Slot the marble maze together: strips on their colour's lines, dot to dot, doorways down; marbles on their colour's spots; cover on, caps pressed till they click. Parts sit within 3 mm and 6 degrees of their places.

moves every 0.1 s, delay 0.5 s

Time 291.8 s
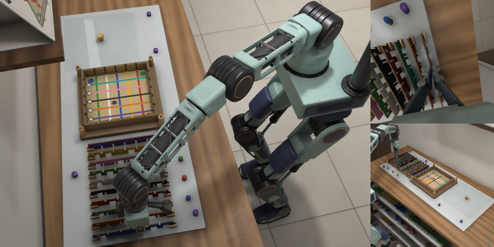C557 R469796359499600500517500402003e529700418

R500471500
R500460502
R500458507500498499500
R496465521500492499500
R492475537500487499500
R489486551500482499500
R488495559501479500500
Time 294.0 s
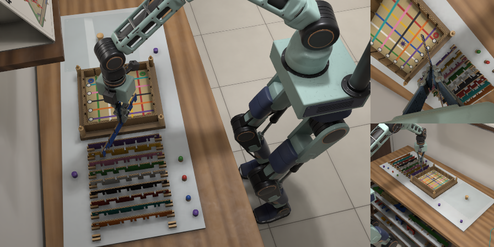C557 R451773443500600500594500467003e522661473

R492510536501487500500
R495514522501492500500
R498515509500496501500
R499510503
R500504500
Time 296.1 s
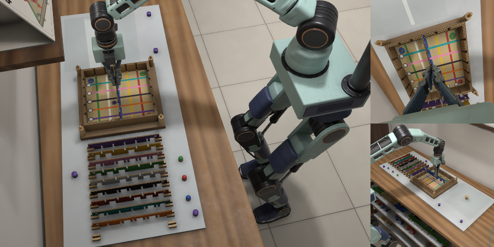C557 R442781483502600499599499517003e518671497

R500504500
R500505500501500500500
R500505500502500500500
R500505499
R500505499501500501500
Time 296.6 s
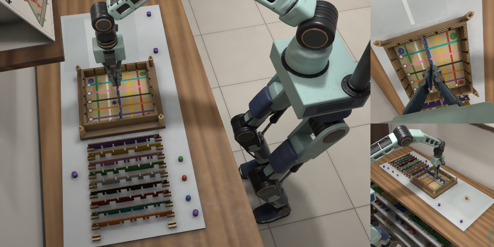C557 R442782483501600498599499517003e518671498

R500505500
R500505500
R500506499
R500506499
R500505500
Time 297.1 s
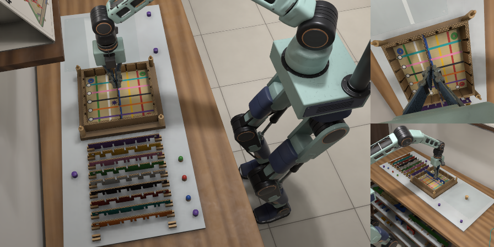C557 R442785483501600500599499517003e518672497

R500505500
R500505500
R500506500
R500506500
R500505500
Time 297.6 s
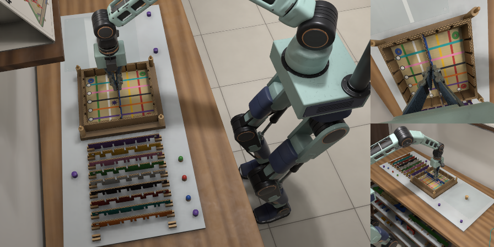C557 R442788483501600500599499517003e517674497

hold
hold
R500502500
hold
R500502500502500500510
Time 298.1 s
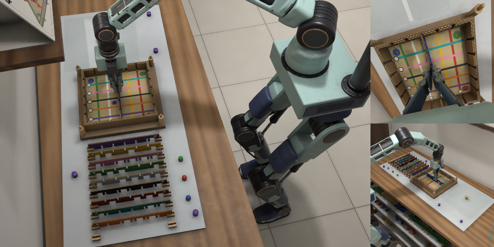C557 R442791483501600500599499517003e516675497

hold
hold
hold
R500499500500500500500
hold
R500497500
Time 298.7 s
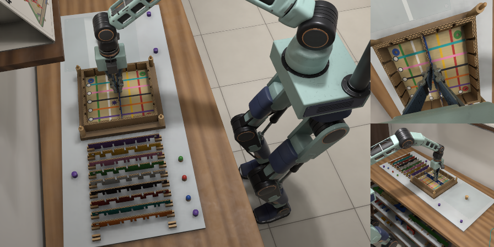C557 R442791483501600499598499517009e516676497

R500484500
R501472497500502500504
R504469484500510500500e508481493
R506475468500519500500e507482484
R508486454500527500500
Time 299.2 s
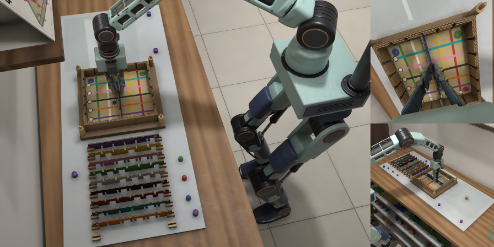C557 R442791483501600500599499517016e516676497

R510497447500532500500
R511501443500534500500
R511501443500535500500
R511501443500535500500
R510500443500534501500
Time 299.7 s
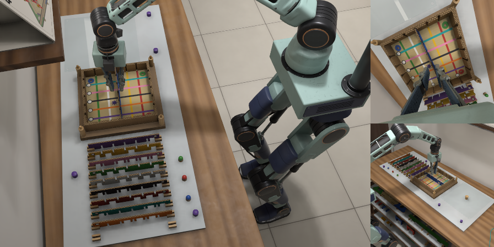C557 R444778473500600500600500497020e519668493

R510500442500535501500
R511500444500534500500
R511501444499534500500
R510504449499531500500
R507513462500524500500
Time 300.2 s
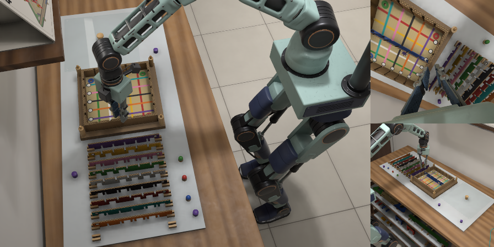C557 R450779442500600501578500437020e520664473

R504522475500516501500
R502523488499508501500
R501518496499502500500
R499510501
R499505501
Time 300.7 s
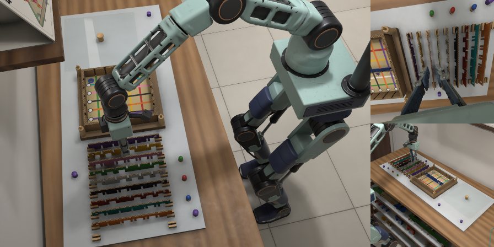C557 R455780413500600501528501404020e523667451

hold
hold
R500501500
R500507499
R500514498499500500500
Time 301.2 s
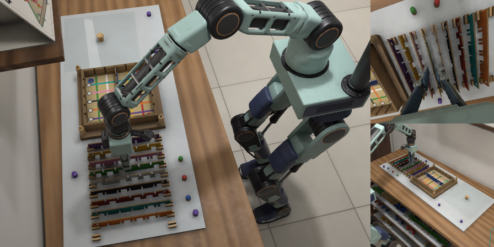C557 R456789408500600501517501401020e521673445

R500516498
R500514500500500500480
R500508500
hold
hold
hold
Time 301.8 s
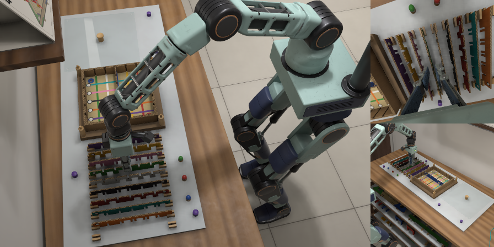C557 R456792408500600500517500401020e520675445

hold
hold
hold
hold
hold
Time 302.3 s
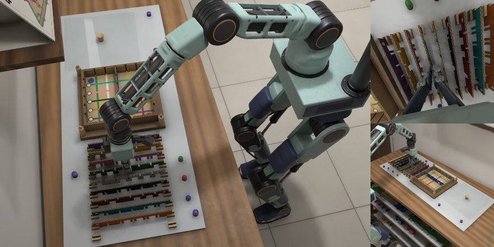C557 R456796408500600500517500401003e519677445

R500498500
R500486500
R500473500
R500462501500499500500
R499459504500497500500
R493463515500490500500
R487472528500482499500
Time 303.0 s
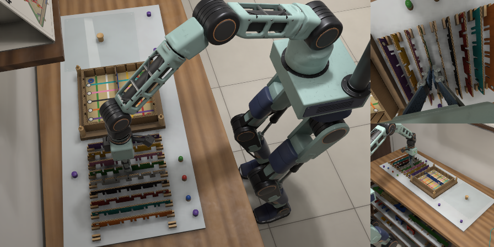C557 R456795408500600500517500401003e519677445

R482485539500474499500
R478495546501469500500
R477500548501468500500
R476501548501467500500
R477500548500467500500
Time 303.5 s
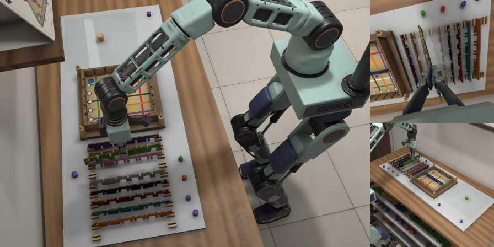C557 R454776412499600500528500404003e524667449

R477500549500467500500
R476500549501467500500
R477501548501468500500
R478500547501468501500
R479501546501469501500
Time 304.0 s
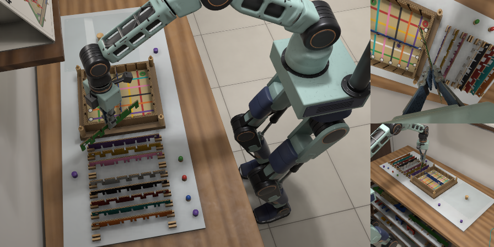C557 R442773437500600500576500436003e518668465

R482505537501474500500
R486510527500481500500
R492513516500489501500
R496514507500495501500
R499510501
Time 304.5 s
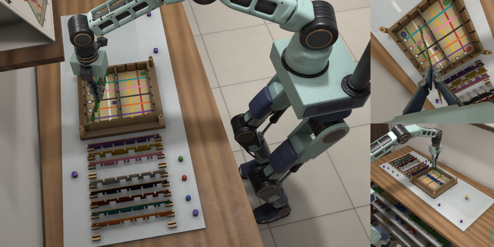C557 R429773464500600500600500492003e513677480

R499504500
R500501500
hold
hold
hold
